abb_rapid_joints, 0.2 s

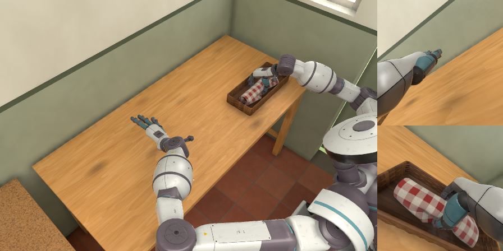R joints 77 64 -32 106 57 -74 28, 772 -429 35, 0 0 -100, 100 2 0, 55, tips 21 18 153, 30 94 155, 6 94 155. L joints 139 55 -116 107 23 -47 88, 903 263 80, 46 0 -89, -89 1 -46, 35, tips 72 -128 92, 37 -178 119, 6 -190 126. Torso joints 283. Base. Camera 159 773 1246, 45 -46 -77, -72 -70 0
T_ROB_R: MoveAbsJ [77.3,64.1,-31.9,106.3,57.2,-74.0,28.3], vmax, fine, tool0;
T_ROB_R: g_MoveTo 55.1;
T_ROB_R: Set_thumb [21.3,18.5,153.4];
T_ROB_R: Set_index [29.8,93.5,154.5];
T_ROB_R: Set_middle [5.8,94.4,154.7];
T_ROB_L: MoveAbsJ [139.5,54.9,-115.7,106.8,23.2,-47.1,88.4], vmax, fine, tool0;
T_ROB_L: g_MoveTo 35.4;
T_ROB_L: Set_thumb [71.9,-127.8,91.9];
T_ROB_L: Set_index [37.2,-177.6,119.1];
T_ROB_L: Set_middle [6.3,-189.7,125.9];
Set_torso [282.5];
Set_base [0.0,0.0,0.0];

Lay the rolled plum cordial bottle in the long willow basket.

T_ROB_R: MoveAbsJ [77.6,64.1,-31.9,106.4,57.2,-74.4,28.2], vmax, fine, tool0;
T_ROB_R: g_MoveTo 72.4;
T_ROB_R: Set_thumb [21.3,9.5,153.4];
T_ROB_R: Set_index [29.8,106.5,154.5];
T_ROB_R: Set_middle [5.8,106.4,154.7];
T_ROB_L: g_MoveTo 35.8;
T_ROB_L: Set_thumb [72.6,-127.6,91.7];
T_ROB_L: Set_index [37.1,-177.7,119.0];
T_ROB_L: Set_middle [6.2,-189.8,125.7];
Set_base [0.1,-0.1,0.0];
